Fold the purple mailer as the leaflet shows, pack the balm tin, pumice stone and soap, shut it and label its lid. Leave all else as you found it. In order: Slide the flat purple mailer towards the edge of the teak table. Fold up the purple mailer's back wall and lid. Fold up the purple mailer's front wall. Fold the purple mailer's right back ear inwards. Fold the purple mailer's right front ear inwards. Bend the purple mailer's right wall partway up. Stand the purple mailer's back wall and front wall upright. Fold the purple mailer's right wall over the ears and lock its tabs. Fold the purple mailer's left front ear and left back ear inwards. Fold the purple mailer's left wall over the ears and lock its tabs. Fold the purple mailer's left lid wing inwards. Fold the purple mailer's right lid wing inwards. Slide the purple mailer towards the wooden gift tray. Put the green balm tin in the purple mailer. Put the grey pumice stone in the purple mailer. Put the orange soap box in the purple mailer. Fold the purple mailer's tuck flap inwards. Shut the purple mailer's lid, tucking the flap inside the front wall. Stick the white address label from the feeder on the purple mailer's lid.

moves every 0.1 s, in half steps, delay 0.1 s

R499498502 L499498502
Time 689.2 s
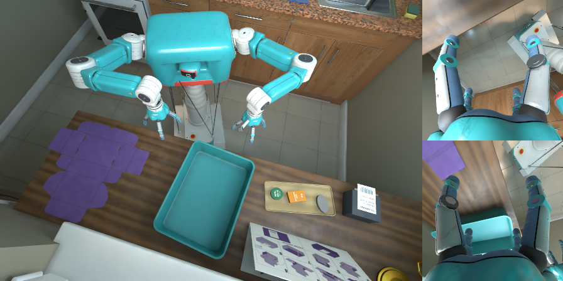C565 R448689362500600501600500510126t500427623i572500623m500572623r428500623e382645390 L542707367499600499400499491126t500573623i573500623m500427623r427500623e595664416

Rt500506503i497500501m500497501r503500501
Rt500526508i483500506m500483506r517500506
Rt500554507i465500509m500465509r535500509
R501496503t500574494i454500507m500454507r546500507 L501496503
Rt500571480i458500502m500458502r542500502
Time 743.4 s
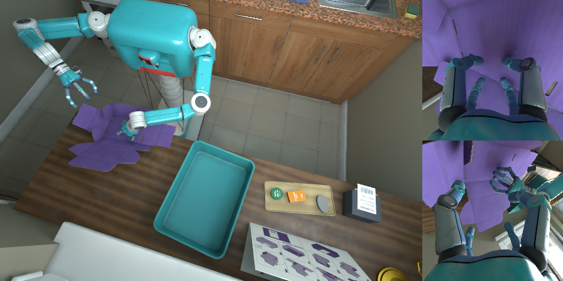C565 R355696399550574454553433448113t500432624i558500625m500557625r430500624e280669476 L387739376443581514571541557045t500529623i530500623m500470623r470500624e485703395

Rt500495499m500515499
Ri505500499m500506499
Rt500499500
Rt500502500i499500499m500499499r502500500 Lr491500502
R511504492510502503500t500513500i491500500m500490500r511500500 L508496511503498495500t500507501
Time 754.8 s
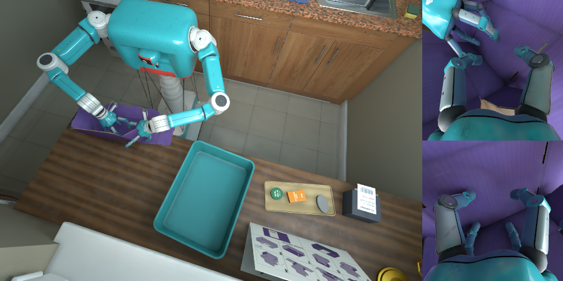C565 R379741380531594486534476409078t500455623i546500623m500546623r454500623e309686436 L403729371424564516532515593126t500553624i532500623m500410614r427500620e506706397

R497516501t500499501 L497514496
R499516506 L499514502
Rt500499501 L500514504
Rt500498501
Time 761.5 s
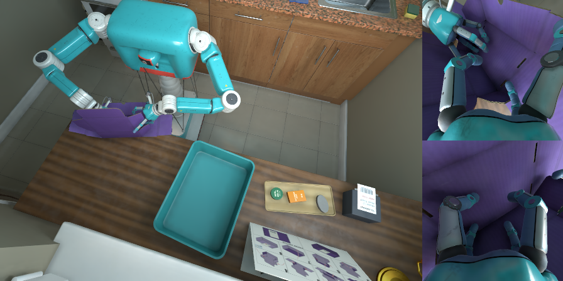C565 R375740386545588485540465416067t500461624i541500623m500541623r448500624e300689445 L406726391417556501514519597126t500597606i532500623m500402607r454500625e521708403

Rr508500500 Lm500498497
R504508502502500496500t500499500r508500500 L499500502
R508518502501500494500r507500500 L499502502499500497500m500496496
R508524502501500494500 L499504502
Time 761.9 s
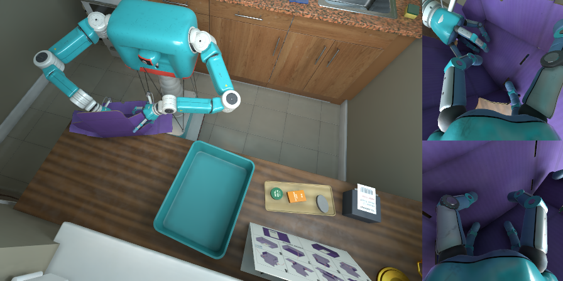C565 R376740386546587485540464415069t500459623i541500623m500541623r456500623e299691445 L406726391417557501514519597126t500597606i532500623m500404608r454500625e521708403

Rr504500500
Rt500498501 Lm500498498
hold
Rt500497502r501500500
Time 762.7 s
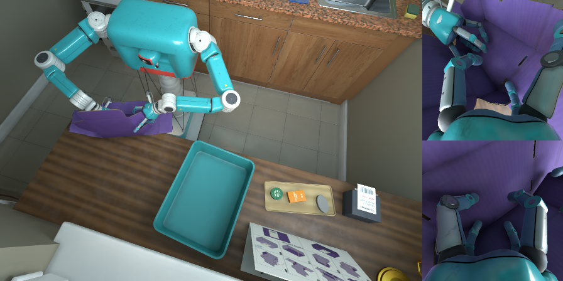C565 R376741386547587486539465415067t500461622i541500623m500541623r461500623e300691445 L406727392418557499510517598126t500597606i532500623m500401606r454500625e521709403

Rt500494503r497500501 L495500527505482498500
Rt500493503 L493502526502484501500
Rr496500501 L491508520496486500500
R506522501t500492502 L492514511489490499500m500501500
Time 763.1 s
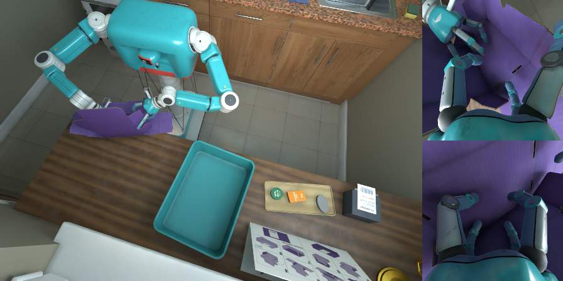C565 R376741386547587486540465415067t500461623i541500623m500541623r460500623e300691445 L405727398419558489497514599126t500597606i532500623m500400605r454500625e519713405

Rr496500500 L493514505489494499500
Rt500491502
Rr495500500 Lm500500499
Rt500490502 L500500500500502500500
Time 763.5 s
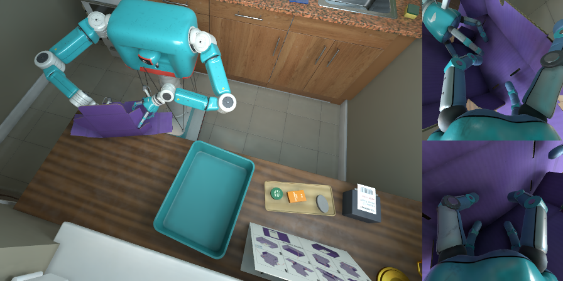C565 R376741386547587486540465415068t500461623i541500623m500541623r460500623e300691445 L404729399420557481491520598126t500597606i532500623m500401606r454500625e517717406

hold
Rt500490502
Rt500489501 L496504495
Rr496500500 L489506487499500497500
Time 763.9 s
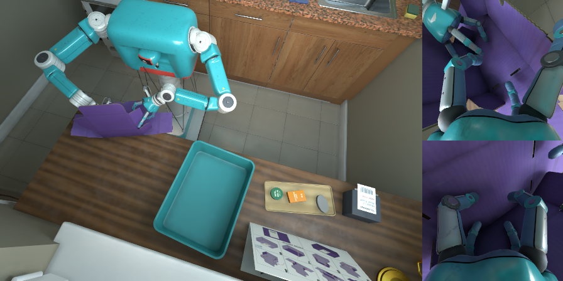C565 R376740386547587486540465415068t500460623i541500623m500541623r459500623e300691445 L404729399420557481492520598126t500597606i532500623m500401606r454500625e517717406

L485506478501500494500
Rt500489501 L484504471507500492500
Rt500489502 L486502467508500493500e484474480
Rt500488502r498500501 L490498469508500493500e487474482
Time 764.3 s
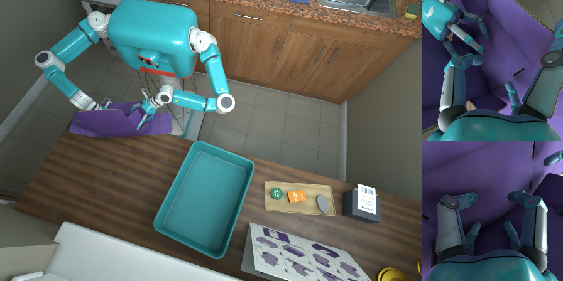C565 R376740386547587486540464415069t500460623i541500623m500541623r457500623e300691445 L403730395422560482491519598126t500598605i532500623m500400605r454500625e514716404

L495498477507500495500t500501500
hold
Rt500487501r499500501 L494502494t500501500
L493502496499502497500t500498501
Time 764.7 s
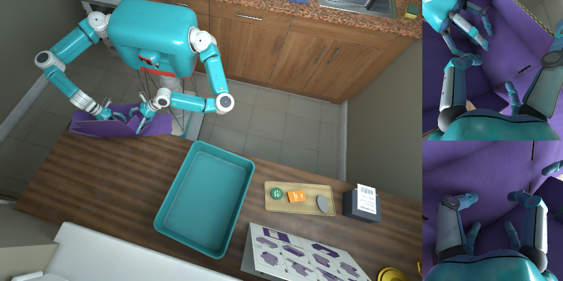C565 R376740386547587485539464415069t500460623i541500623m500541623r457500623e300691445 L402730391424563484491514599126t500600604i532500623m500400604r454500625e513712402

hold
hold
Rr500500501
Lt500497503m500502502
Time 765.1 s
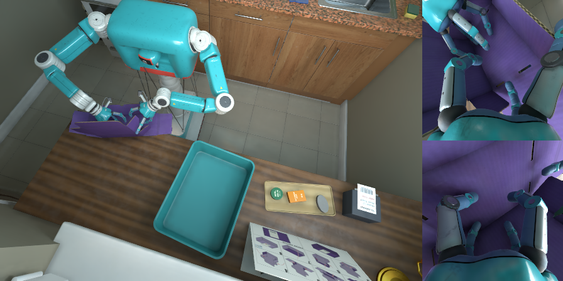C565 R376740386547587485539464415069t500459623i541500623m500541623r457500623e300691445 L402730391424563484491514599126t500598605i532500623m500400604r454500625e513712402

Lt500492508m500506506
hold
Rt500488501 Lm500505505
Lt500493505
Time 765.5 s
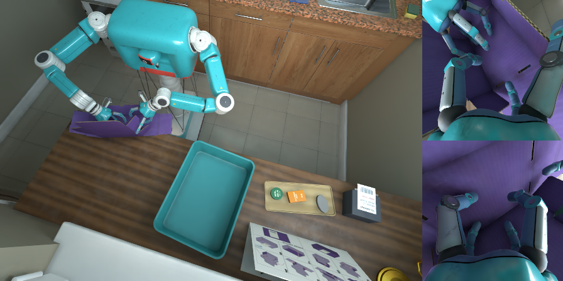C565 R376740386547587485539464415069t500459623i541500623m500541623r457500624e300691445 L402729392424563485491513599126t500596608i532500623m500401606r454500625e513712402

Rr501500500 Lm501505504
Lt500495504
hold
hold
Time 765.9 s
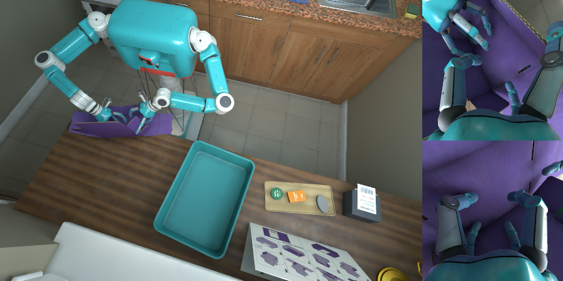C565 R376740386547587485539464415069t500459623i541500623m500541623r458500623e300691445 L402729391424563485491513599126t500594610i532500623m500401605r454500625e513712402

hold
L498502499
L504500500
Rr501500500 L509498500
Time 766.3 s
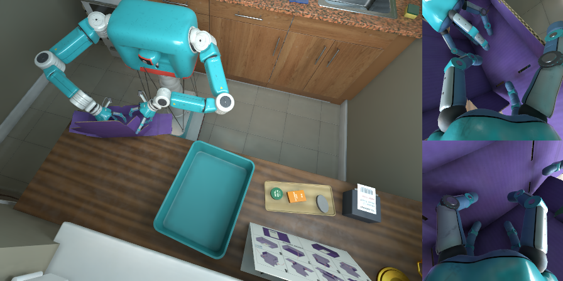C565 R376740386548587485539464415069t500459623i541500623m500541623r458500623e300691445 L402729391424563485491513599126t500593611i532500623m500402607r454500625e513712402

L512498500
Lt500497502
Rt500488501 L503498499t500496503m501501501
Lt499496503m501501501
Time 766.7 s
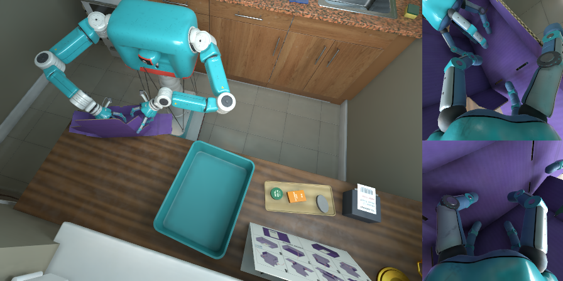C565 R376740386548587486539464415069t500460623i541500623m500541623r459500623e300691445 L404729392424563485491514599126t500591612i532500623m500405609r454500625e515711402

Lt499496503m501502501
Lt499497503m502502501
hold
hold
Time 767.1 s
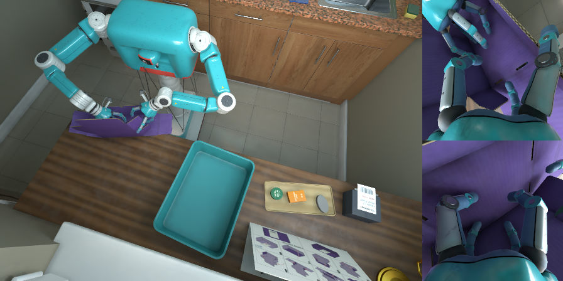C565 R376740386548587485539464415069t500459623i541500623m500541623r459500623e300691445 L404729392424563485492514599126t500589614i532500623m500406610r454500625e515711402

hold
Rt500489501r499500500 L498500504
L498500508
L499500511
Rt500489502 L497500510
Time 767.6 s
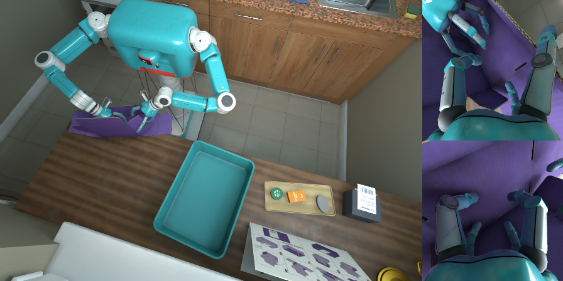C565 R376741386548587485539464415069t500459622i541500623m500541623r459500623e300691445 L404729393424564485492514599126t500588615i532500623m500407610r454500625e515711402

hold
hold
hold
Lt500483508m500509508
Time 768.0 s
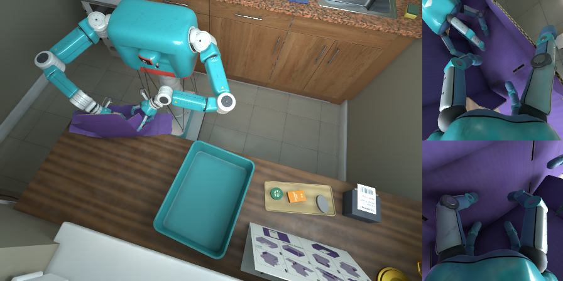C565 R376741386548587486539464415069t500460622i541500623m500541623r459500623e300691445 L404729394424563485492514599126t500588615i532500623m500406610r454500625e515712402

Lt500483507
Lt500486505m500510508
Lt499497501m502509507
Rt500488502 L497502501t499503499m503507505
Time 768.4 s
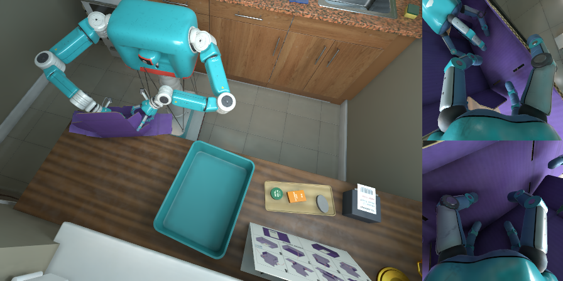C565 R376741386548587486539464415068t500460622i541500623m500541623r459500623e300691445 L404729394424563484491514599126t500574621i532500623m500409613r454500625e515712402

Lt498503499m503506504
Lt498498500m504504502
hold
hold
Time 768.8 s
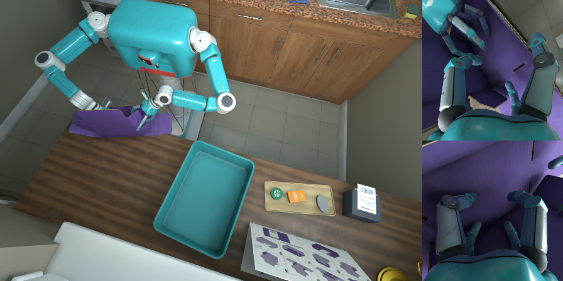C565 R376741386548587486539464415068t500460623i541500623m500541623r459500623e300691445 L404729394424563483491515598126t500576620i532500623m500412615r454500625e515712403

Rr498500501
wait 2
R501516503501500498500 L497502501
R498512504505500498500 L496502498502506501500
R498510504 L498502492502510501500
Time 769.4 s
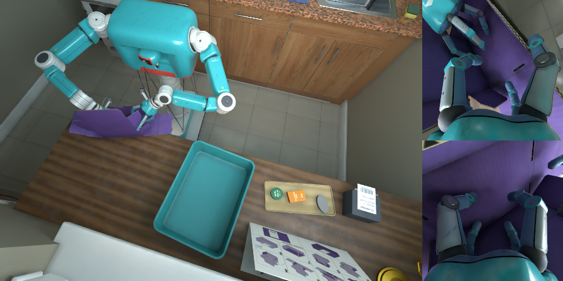C565 R376740386548587486539465415068t500460623i541500623m500541623r459500623e300691445 L404729394424563483491515598126t500575620i532500623m500412615r454500625e515712403

R500510504 L500500488501512498500
R500510504 L500500484501516498500
R500508504 L500500479501518498500
R501506503 L499500477500520500500
